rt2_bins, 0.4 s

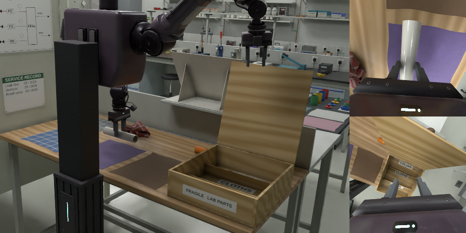R 394 -465 1355, 17 0 -99, 49 -87 8, 50. L 299 169 944, 4 0 -100, -100 0 -4, 40. Base. Camera -991 -1043 1544, 79 54 -28, 58 -82 4

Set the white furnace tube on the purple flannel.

0 128 128 128 128 128 128 140 97 146 106 129 135 128 172 128 128 128
